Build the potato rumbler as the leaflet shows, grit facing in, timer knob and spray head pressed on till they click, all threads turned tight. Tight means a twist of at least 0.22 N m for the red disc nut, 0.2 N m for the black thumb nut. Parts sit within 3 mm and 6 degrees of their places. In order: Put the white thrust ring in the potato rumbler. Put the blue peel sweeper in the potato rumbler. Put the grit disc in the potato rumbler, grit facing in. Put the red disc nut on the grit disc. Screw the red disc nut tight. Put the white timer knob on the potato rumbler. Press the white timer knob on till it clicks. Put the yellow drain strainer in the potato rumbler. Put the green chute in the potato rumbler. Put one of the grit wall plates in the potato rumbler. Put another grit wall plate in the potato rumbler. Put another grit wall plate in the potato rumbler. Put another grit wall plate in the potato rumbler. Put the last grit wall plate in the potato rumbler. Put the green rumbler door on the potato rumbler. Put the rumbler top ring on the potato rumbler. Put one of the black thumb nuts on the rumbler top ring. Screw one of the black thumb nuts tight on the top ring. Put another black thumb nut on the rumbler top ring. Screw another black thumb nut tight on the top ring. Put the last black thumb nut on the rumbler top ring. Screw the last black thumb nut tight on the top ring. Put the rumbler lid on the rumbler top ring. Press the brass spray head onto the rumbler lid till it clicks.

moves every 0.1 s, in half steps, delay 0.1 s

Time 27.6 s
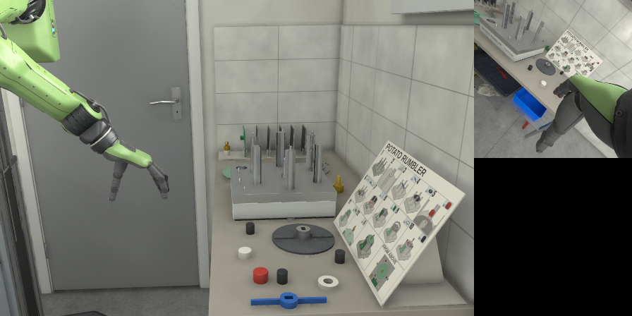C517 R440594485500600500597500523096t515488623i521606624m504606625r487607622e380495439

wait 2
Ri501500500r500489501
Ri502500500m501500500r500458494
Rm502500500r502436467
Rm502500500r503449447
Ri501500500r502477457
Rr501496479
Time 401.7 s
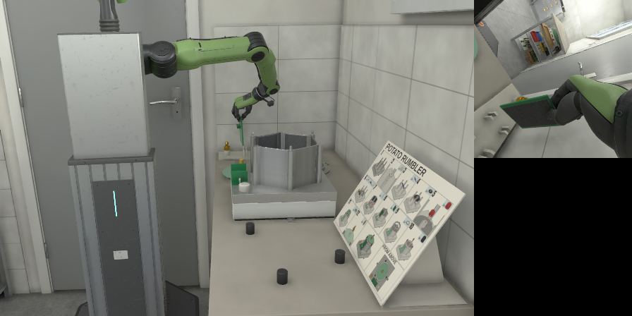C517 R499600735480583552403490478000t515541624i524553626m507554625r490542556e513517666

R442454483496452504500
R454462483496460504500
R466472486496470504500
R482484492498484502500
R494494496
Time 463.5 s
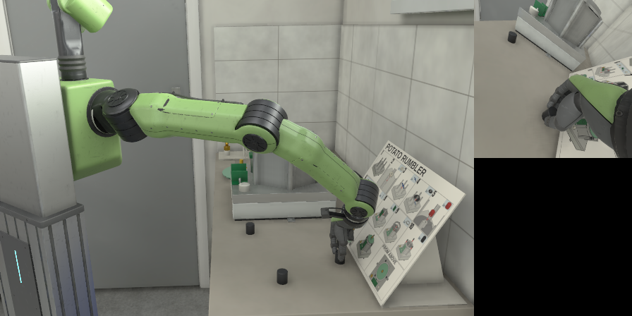C517 R564642499500600500500500600019t515529624i524561625m506563625r490541558e511550467

hold
Rt501521493m499488495r500501499
Ri498491497
Rt501522493
R500492500500494500500m500488495
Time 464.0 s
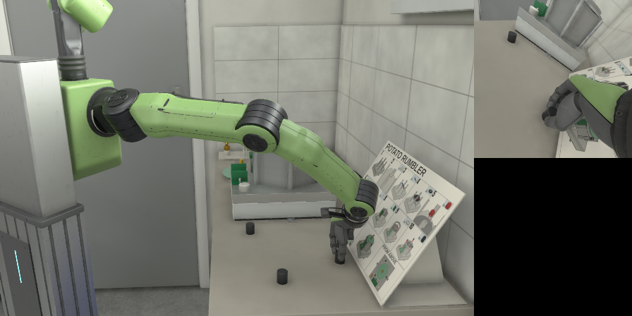C517 R564642499500600500500500600018t515529624i524560625m505563625r490543556e511550467

R500484500500486500500
R500470500500476500500m500487494
R498460500500468500500
R498460500500468500500
R498468500500474500500
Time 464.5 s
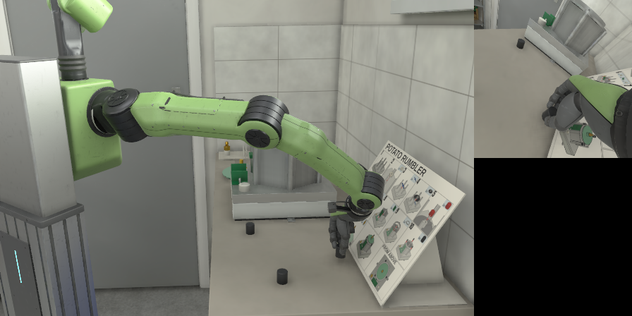C517 R564636499500600500481500598018t515529624i524560625m506563625r490543556e513547471

R498480500500486500500
hold
R500498500
hold
hold
R498494500
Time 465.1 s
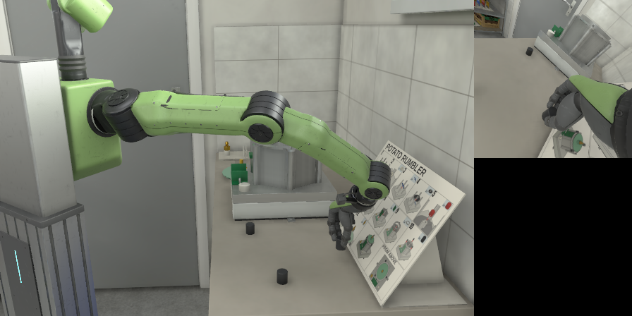C517 R564632499500600500472500596018t515529624i524560625m506563625r490543556e514547473

R498482500e500482502
R498466500e500468502
R498454500e500458502
R500442500e502450502
R498438500e502450504
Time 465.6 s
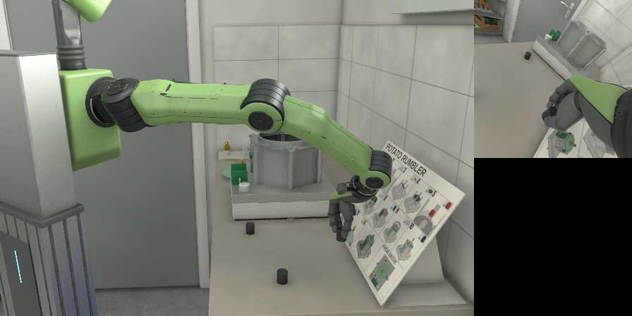C517 R564623499500600500472499596018t515529624i524560625m506563625r490543556e514538473

R498444500e500452502
R496452500e500454502
R496454500498500498500e500454502
R496452500e500454502
R498454502e500454500
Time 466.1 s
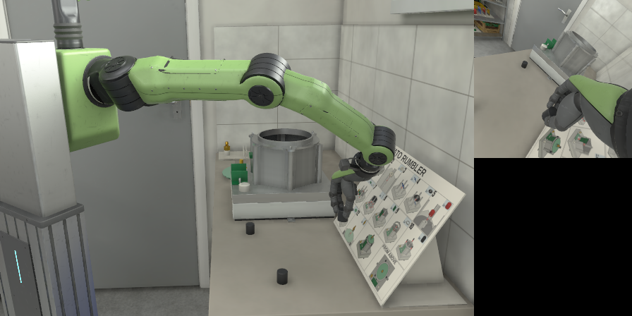C517 R564610499499600500472499596018t515529624i524560625m506563625r490543556e514525473

R498464500e500456498
R496478500e500472498
Re500490498
hold
hold
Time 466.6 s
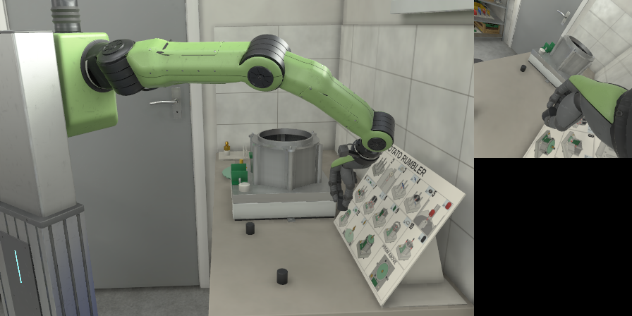C517 R563605499500600500472500596018t515529624i524560625m506563625r490543556e514519473

hold
hold
B500500505
B500500519
B500500538
R500500506 B500500549
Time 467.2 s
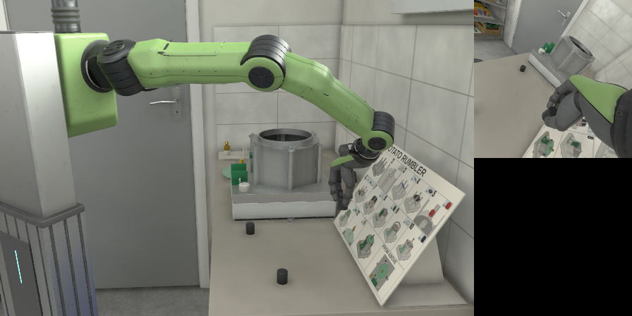C517 R564605505500600500469500595018t515529624i524560625m506563625r490543556e516519479

B500500547
B500500533
R500498496
R500498492
hold
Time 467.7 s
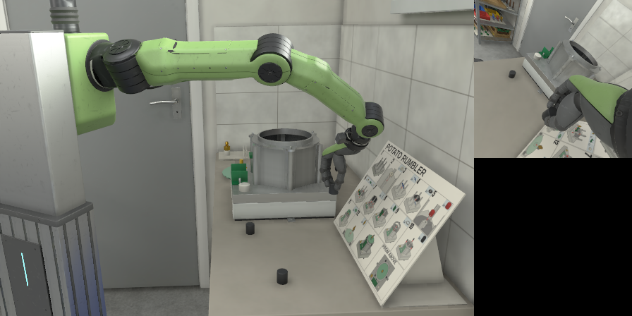C517 R564605526500600500458500591018t515529624i524560625m506563625r490543556e518519493

R500500500
hold
hold
hold
R494490522502496500500t500522493m500486493
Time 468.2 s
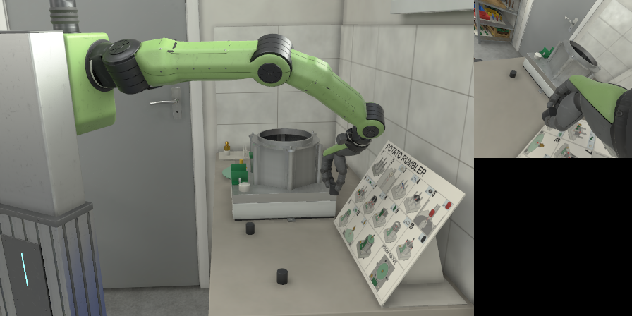C517 R564605525500600500458500591018t515529624i524560625m506563625r490543556e518519492

R489478550504492500500
R483462582504486500500
R475448602506482500500
R465440608506478500500
R459438605506476498500
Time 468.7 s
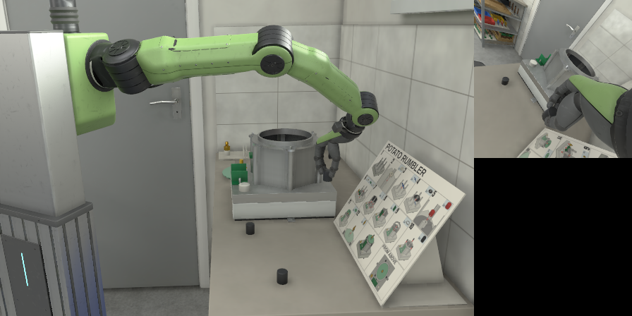C517 R560596543500600504449497586018t515528624i524560625m507563625r490543556e519511500

R449440601504476498500
R439444595504478500500
R441454577502480500500
R449466555500484500500
R460480535500488500500
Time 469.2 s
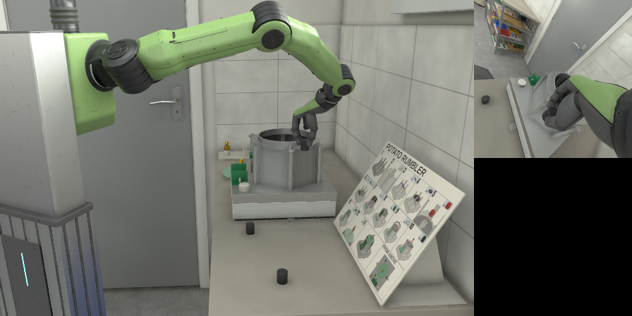C517 R547583565500600506433496574018t515528624i524560625m507563625r490543556e518500510

R466492522500490502500
R474500512498492502500
R482504506
R490504502
hold
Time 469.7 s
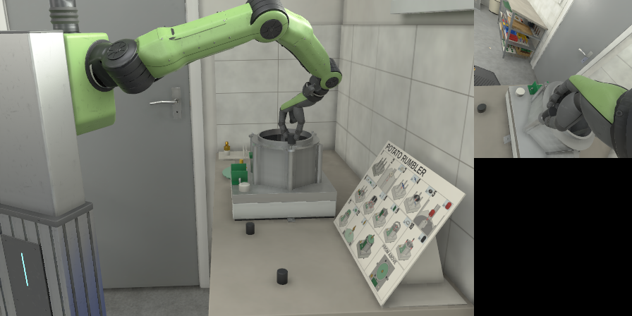C517 R539581571499600504428496569018t515528624i524560625m507563625r490543556e516496514

hold
Rt502522492
hold
R498508500e500508502
R498518500e500518502
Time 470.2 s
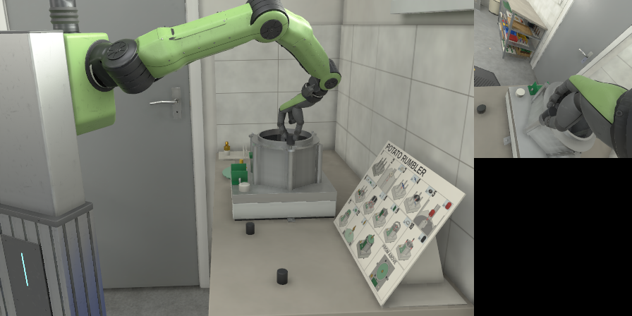C517 R539582571499600504428496569018t515528624i524560625m507563625r490543556e516496513

R500520500e500522502
R500512500e500516502
hold
hold
R500502500498532512500
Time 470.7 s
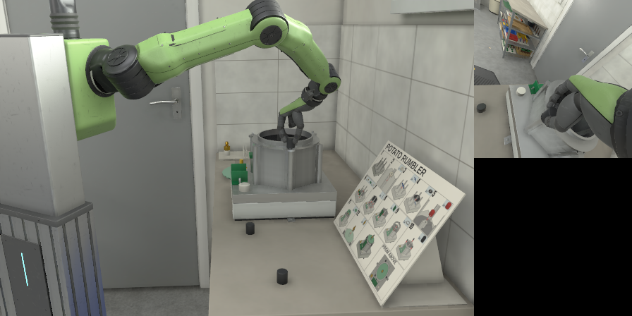C517 R539584571499600504428496569018t515528624i524560625m507563625r490543556e516499513

R504502500498560524500t502522493m499487494
R502502500500550520500t501508498i499497499m500496498
Rt500499500i500501500m500501500
Rt501497500i500502500m500501500
R500502502t501496500i500503500m500502500
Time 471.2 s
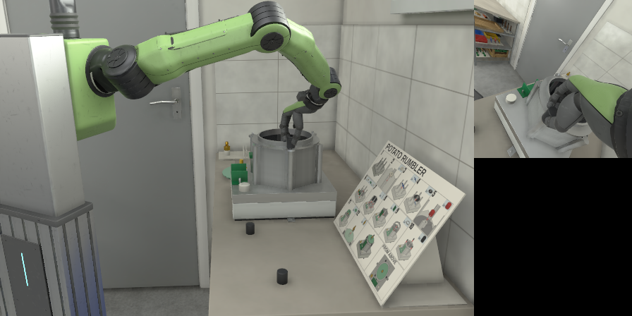C517 R539585571489599505452490587021t514527624i524561625m507565625r490543556e517502506

Rt500496500i500504500m500504500
Rt500490500i500512500m500510500r500498504
Rt500493500i500511500r500497506
Rt500496500i500509500r500497507
Rr500499506
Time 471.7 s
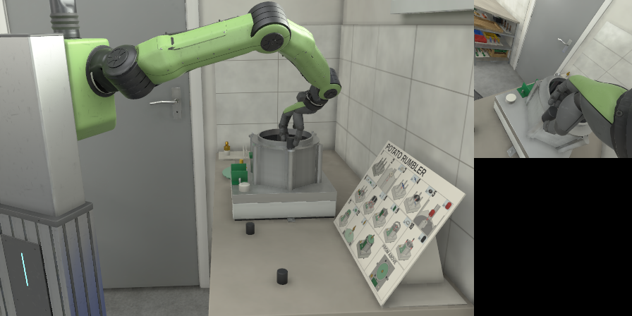C517 R539585571489599506452490587041t515518624i524573625m507574625r490540560e517502506

R500500500500498500500
R498500500500486494500r500501503
R496500500500472488500
R496500498500454482500
R496500498500438480500
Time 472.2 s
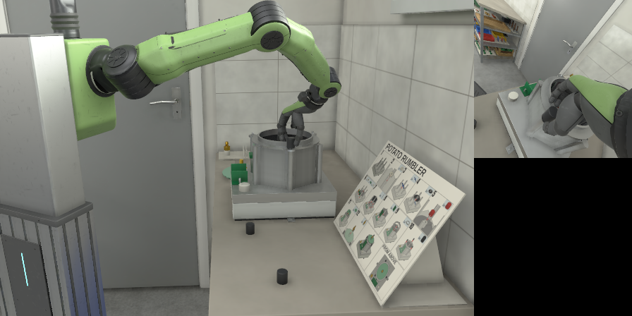C517 R539585571492600505443492582042t515518624i524575625m507575625r490540566e517501508

R496500498498430482500
R496500500498428488500
R498500498496428494500
R500500500496430498500
R502500500496442502500
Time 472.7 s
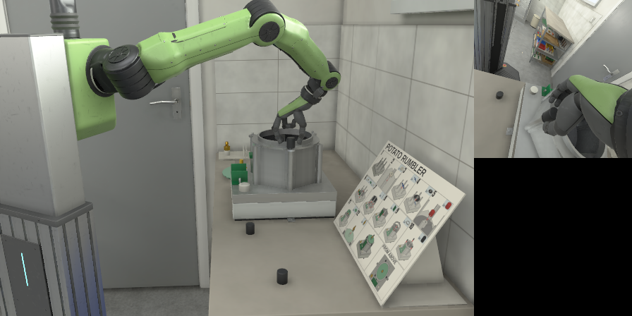C517 R539585571503600503406502534042t515518624i524575625m507575625r490540566e515499526

R502500502498458504500t500504500i500496500m500496500
R500500500498476504500i500495500m500495500
Rt500504500i500495500
R500500500500500500500t500504500i500495500m500495500
Ri500495500m500495500
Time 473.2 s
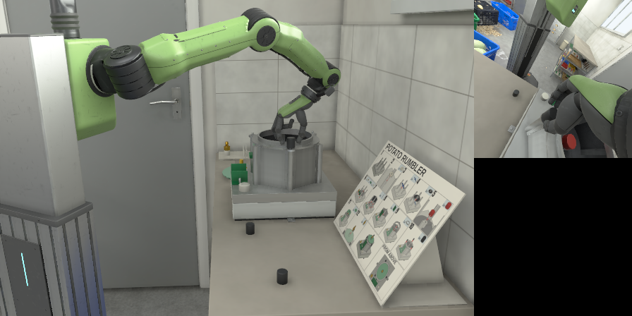C517 R539585571500600502400500502034t515521624i524571625m507571625r490540566e513503537

Rt500503500i500495500
Rt500503500i500495500m500495500
Rt500503500i500495500m500495500
Rt500499500i500495500m500495500
Ri500495500m499500500
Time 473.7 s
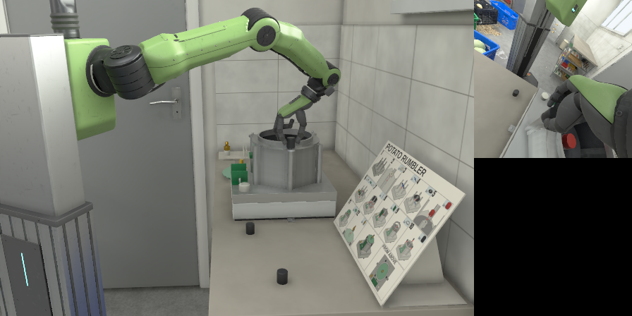C517 R539585571501600502400501502024t515525624i524563625m507564625r490540566e513503537

Ri500495500m500501500
Ri500495500
Ri500494500
Rt501517496i498492497m499492497r500500499
Rt503529491i496487494m499486494r500500497
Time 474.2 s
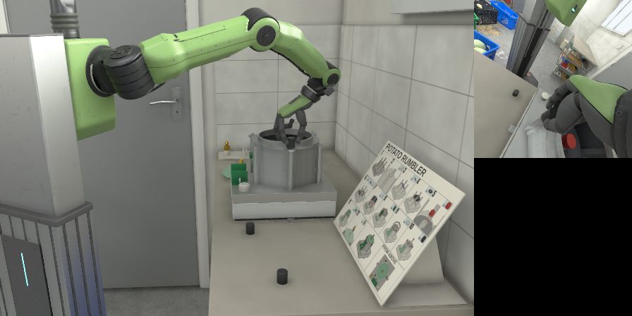C517 R539585571501600502400500502022t515524624i525557626m507564625r490540566e513503537

Rt503528491i496487493
R500500500500502500500t503532488i497484492m500485493r500500497
R500500500500514498500t504536484i497480490m499482491r500500497
R498498500502530496500t504539482i496480490m499481490
R498498500504550496500t505541480i496478489m499480489r500500497
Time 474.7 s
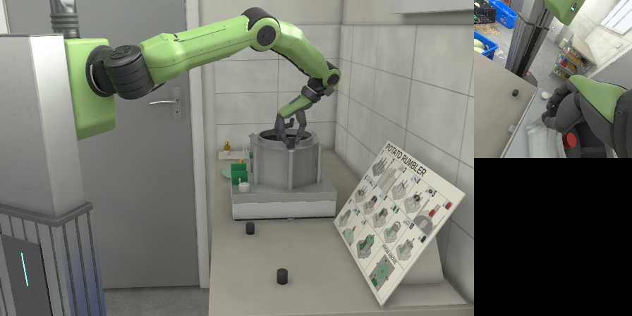C517 R539585570501600502400501509017t515528624i520558625m505561625r490540562e514502534

R500498504504566498500t506545476i499473486m500478488r500501497
R500498502502572504500t507549470i495473485m497474485
R502498500504574510500i493476487r500501497
R504498502502572514500
R504498504502568520500t509549469i494475486m498471483r500501498
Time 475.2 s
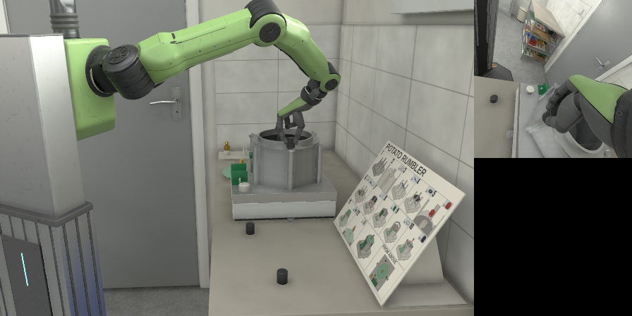C517 R539585571500600503422498563015t514530623i525555624m507563625r490542557e516499514

R504498504500556518500t508545474i494478488m498473484
R506498504500542516500t506538481i495482491m499477488
R504498504500522508500t502513496i499493497m500491496
R504498504500508502500t499499500i501500500m503501500r500499501
R506498502500502500500t497497500i502500499m506504500
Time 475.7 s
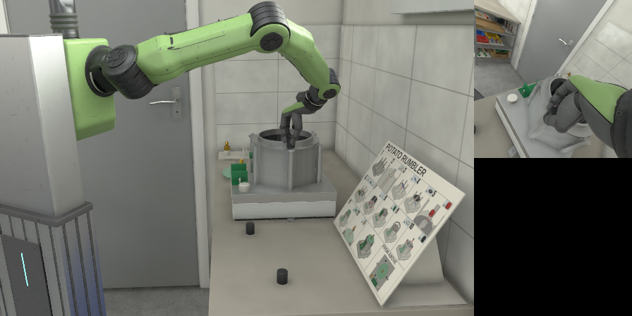C517 R539585571489599505452490587015t517530623i524557625m503562625r490542556e517502506

Rt497497500i501502499m502504500
Rt497497499i500502499m501504500
Rt499490500i500515500m500511500r500499504
R500500500t500490501i500519500m500509500r500499505
Rt501494501i498516500r500499506
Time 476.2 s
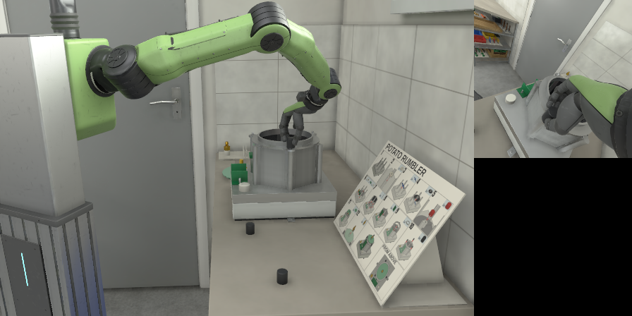C517 R539585571489599506452490587034t514521623i525567625m507572625r490541559e517502506

R498500500t501499501i498505500m500501500r500500505
R498500500500494498500i499499501r500500504
R496500498500466486500
R494500500500442478500i500498500
R488502510500454482500
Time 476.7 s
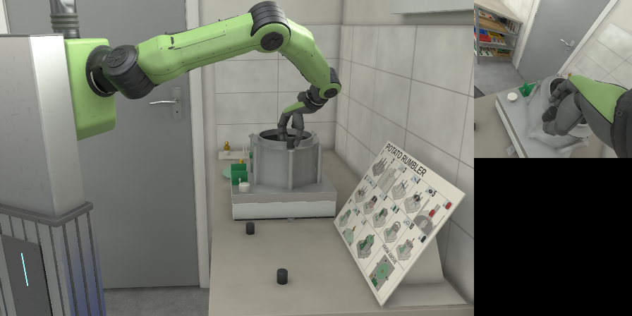C517 R539585571494600504438493579043t515518624i524576626m507575625r490540566e516500511

R482502516
R470500508500494502500
R462498501502494508500t500501500
R462500515500498504500t501505500
R472500534500506494500t501508500
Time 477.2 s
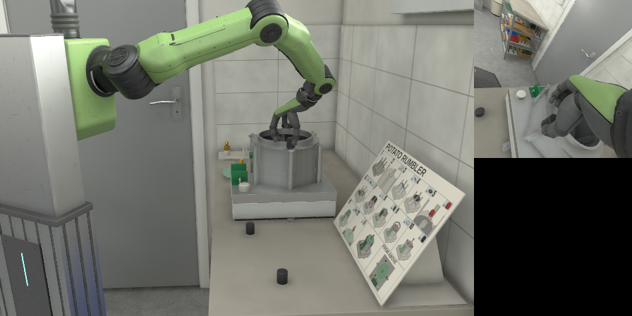C517 R534585573497600504426495567048t514512624i524575625m507575625r490540566e516498514

R497498542500512484500t498510500
R521498538500514482500t494512499
R540498517500510488500t489509499
R546498493500502496500t486501499
R532502468502494508500t487492501
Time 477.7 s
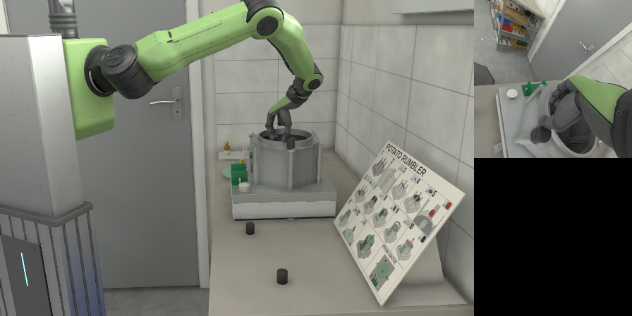C517 R534585580507600503432502573030t523530623i524575625m507575625r490540566e514495517

R509506452502488516500t492486502
R483506458502488518500t498482503
R464504476500490516500t506481503
R458502505500498506500t513490502
R466502530498506494500t517500502
